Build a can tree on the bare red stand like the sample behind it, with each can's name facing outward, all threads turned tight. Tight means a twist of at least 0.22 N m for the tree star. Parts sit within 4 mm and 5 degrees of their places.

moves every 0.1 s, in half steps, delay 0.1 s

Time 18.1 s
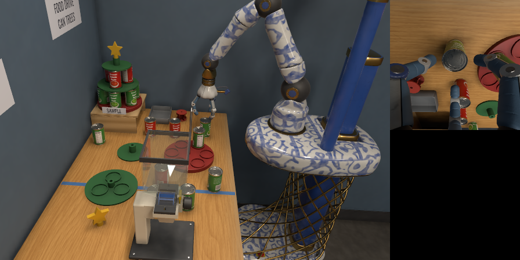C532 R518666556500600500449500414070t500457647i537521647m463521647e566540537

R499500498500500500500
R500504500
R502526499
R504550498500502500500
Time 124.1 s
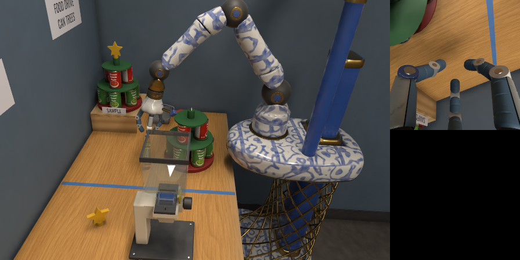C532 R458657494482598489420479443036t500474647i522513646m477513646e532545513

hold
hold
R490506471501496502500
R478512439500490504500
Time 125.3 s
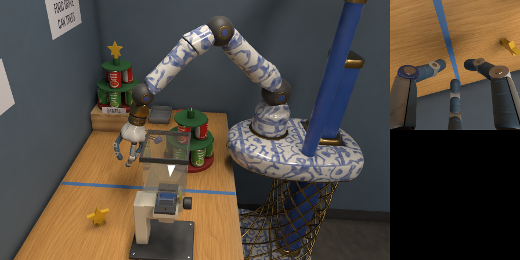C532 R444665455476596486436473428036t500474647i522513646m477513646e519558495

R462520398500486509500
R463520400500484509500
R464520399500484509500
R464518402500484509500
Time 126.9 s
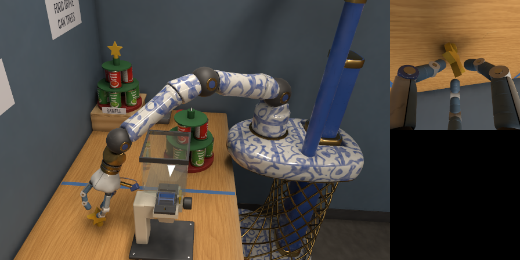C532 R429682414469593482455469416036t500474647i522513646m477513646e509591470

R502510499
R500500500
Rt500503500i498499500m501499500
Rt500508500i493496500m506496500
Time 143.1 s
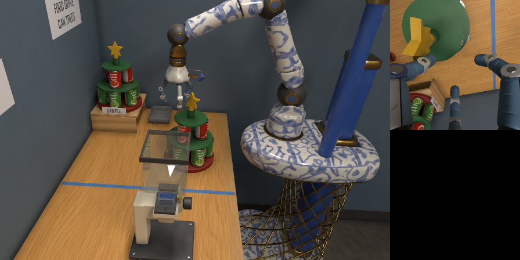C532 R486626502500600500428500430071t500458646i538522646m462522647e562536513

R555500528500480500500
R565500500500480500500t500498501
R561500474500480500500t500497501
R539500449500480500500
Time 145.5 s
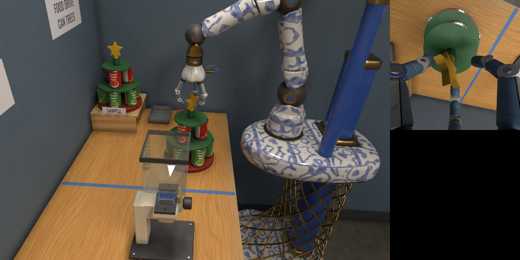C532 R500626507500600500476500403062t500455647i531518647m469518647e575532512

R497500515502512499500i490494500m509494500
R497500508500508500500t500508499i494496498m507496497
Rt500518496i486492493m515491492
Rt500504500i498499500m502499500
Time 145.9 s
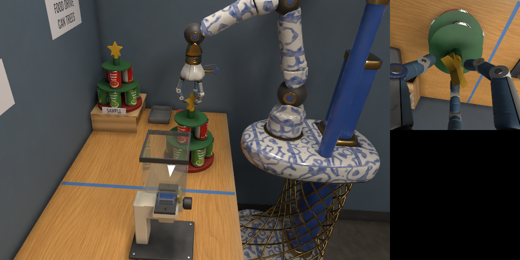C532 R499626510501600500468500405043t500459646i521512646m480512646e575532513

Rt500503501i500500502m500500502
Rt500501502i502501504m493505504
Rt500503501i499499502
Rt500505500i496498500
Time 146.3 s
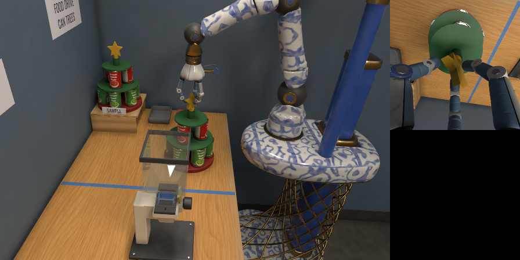C532 R499626510500600500468500405036t500466646i519511647m480511646e575532513

Rt500505500i495497500
Rt500505500i495497500
Rt500505500i496498500
Rt500505500i495497500
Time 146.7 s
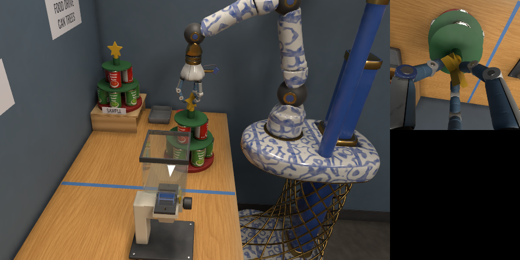C532 R499626510500600500468500405031t500472647i514508647m477513647e575532513

Rt500505500i499500500
Rt500505500
Rt500505500i500500499
Rt500505500
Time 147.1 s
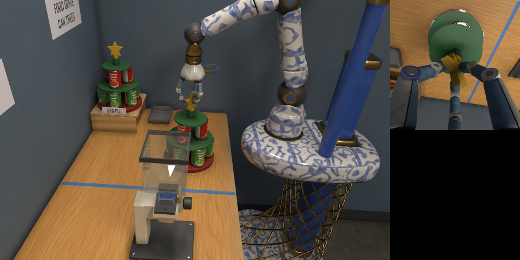C532 R500626510500600500468500405027t500478647i513508647m477513647e575532513

Rt500505500
Rt500506500
Rt500506500
Rt500504498i495497498m504498498
Rt500512493i485491491m515491493
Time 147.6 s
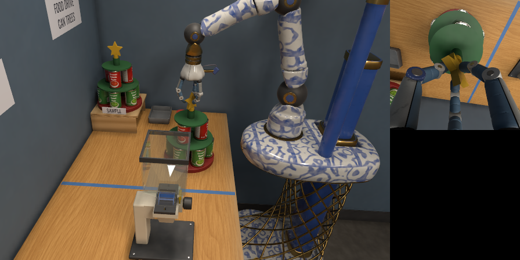C532 R499626510500600500468500405024t500482648i514508647m477513647e575532513

Rt500519488i476486483m524486486
Rt500522487i473484479m524486485
Ri473483479m518494490
Rt500518490i472481478m512502496
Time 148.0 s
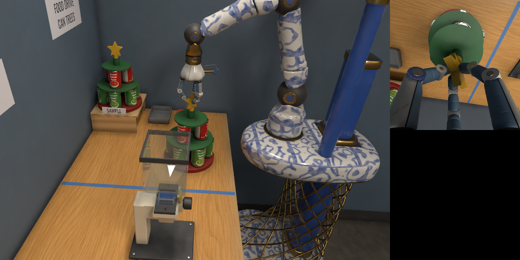C532 R500627510501600500468500405009t500487644i512508646m489501640e575532513

Ri474479478m510506498
Ri475479480m511507498
R499498498500504500500
R499498498500528500500i476478479m513508497
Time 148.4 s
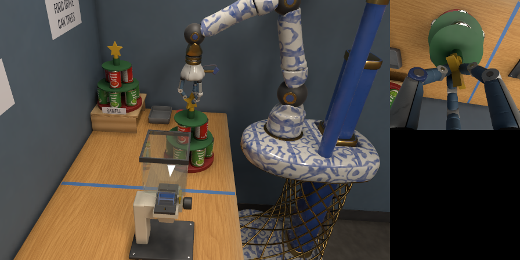C532 R500627510501600500468500405008t500489644i511509646m490499640e575532513

R501498497501556502500
R501498497501580502500t501516490i476476478m512509497
R502498499500598500500
R501498497500606500500t501516490m512510497
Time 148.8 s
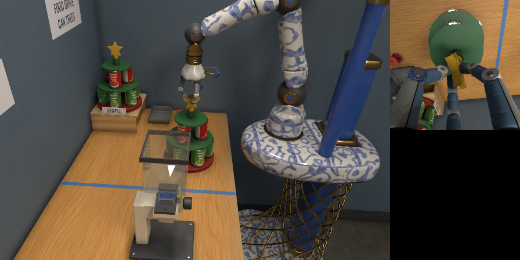C532 R500627510500600500429500430007t500489644i512508646m491500640e575532513

R503498496501604502500t501516490i476476477m512511497
R501498497501588502500t501516490i475476477m511512498
R500498496500570500500
R500498496500560500500t501516490i474475476m510512498
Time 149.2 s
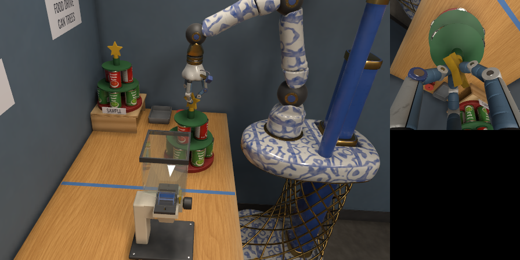C532 R501627510500600500400500492008t500489644i513508646m492501640e576532511

R498498496500558500500
R498498496500560500500t501516491m509513499
R498498496500560500500t500516490i471485479m513495491
R497498495500558500500
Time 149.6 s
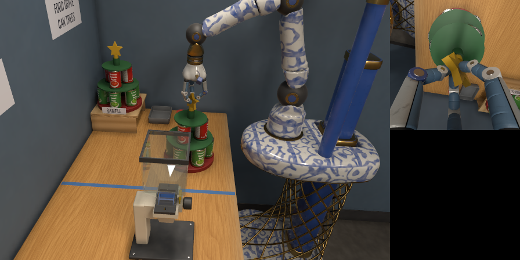C532 R501627510501600500407500536008t500489644i515506647m492502641e576531511

R497498495500558500500
R498498496500560500500i472483480m513498492
R496498497500560500500
R496498497500560500500
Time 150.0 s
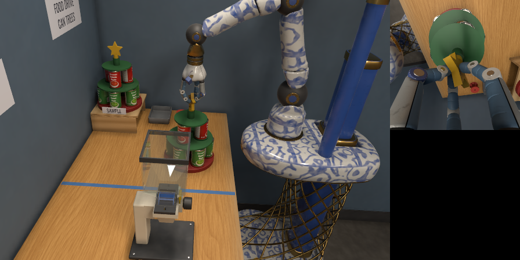C532 R501627509501600500430501572007t500489644i513508646m493500639e576531510

R496498497501560502500i473482480m512499493
R495498498501560502500i471483480m512498493
R495498498500558500500
R495498498500544500500
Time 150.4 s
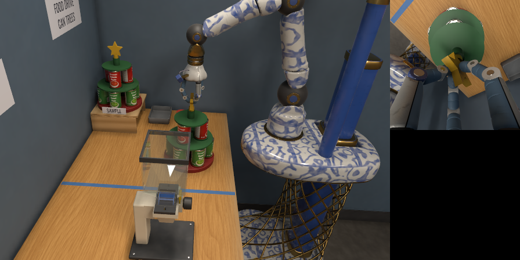C532 R501627509501600500467500594007t500489644i515507647m493500639e576531510

R494498501498530501500
R494498501498524501500
R494498501500522500500
R498500501500494500500
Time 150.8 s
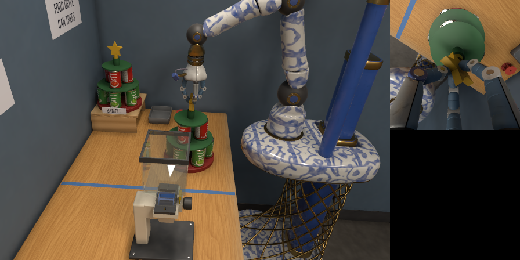C532 R502627509501600500488500599007t500489644i516506647m495500639e576531510

hold
hold
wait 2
R498500501499500498500t500515491i471486480m509498494
R498500501499498498500t500504496i483493489m500504500
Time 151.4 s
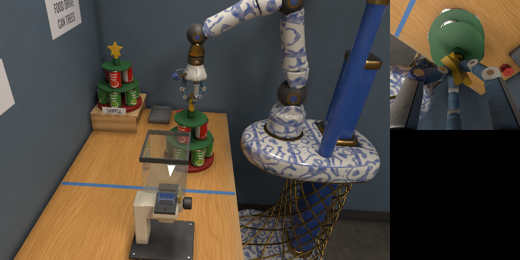C532 R502627509500600500483500598007t500489644i516507647m494500639e577531510

R498500501500494500500t500489501i501503497m487511506
R498500501500488500500t500482503i510508500m480515508
R498500501500486500500t500481503i511509500m479515507
R500500500500488500500t500486502i510507501m488508503
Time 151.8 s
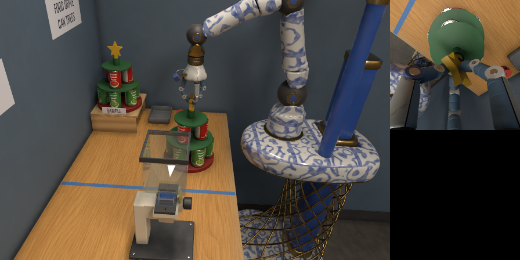C532 R501627509500600500477500597022t500480645i518509645m485508644e576531510

R501500502500492500500t500496500i504503500m496503500
R501494502500494500500t500501500i501500500
R500476500m501499500
R503454501
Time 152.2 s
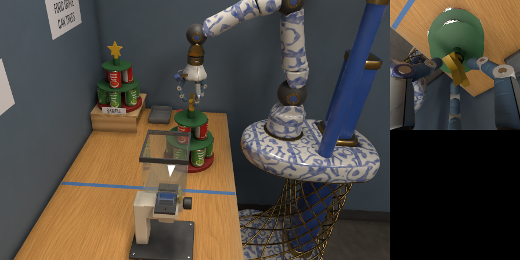C532 R501626509500600500470500595046t500468647i527516646m474516646e577531510

R516438501
R534436501
R560456499
R580480499499500498500
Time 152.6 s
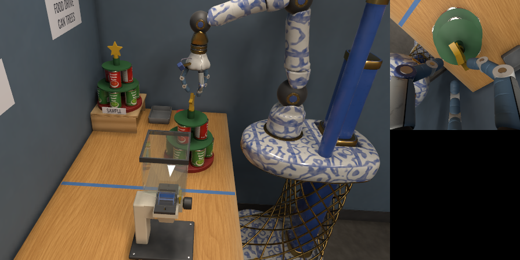C532 R505614509500600500470500595044t500470647i527515646m474515646e584530508

R589490499
R588492500
R572494499
R553498498
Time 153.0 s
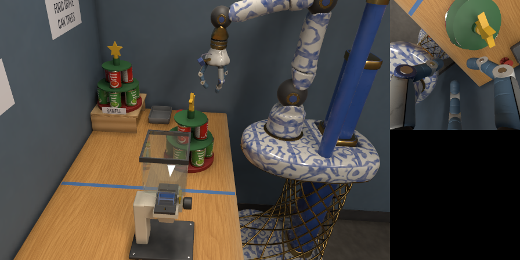C532 R523611509500600500470500595044t500470647i527515646m474515646e603529505

R527500500
hold
R500500500
hold
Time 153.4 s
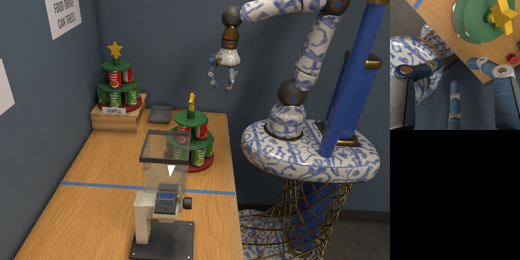C532 R530610509500600500470500595044t500470647i527515646m474515646e610530504

hold
hold
hold
hold
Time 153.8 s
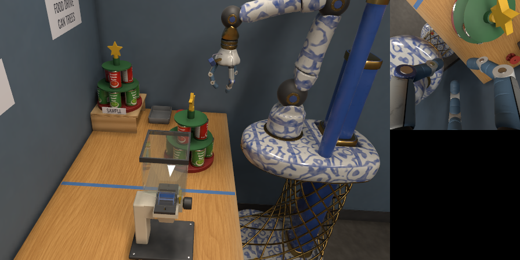C532 R530610509501600500470500595044t500470647i527515646m474515646e610530504

hold
hold
hold
hold
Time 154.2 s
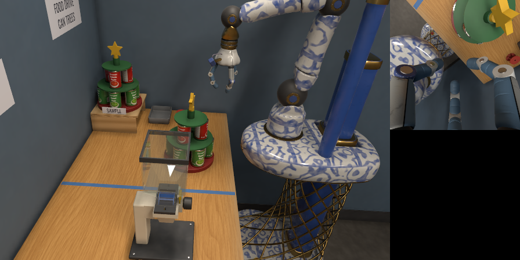C532 R530610509501600500470500595044t500470647i527515646m474515647e610530504

done
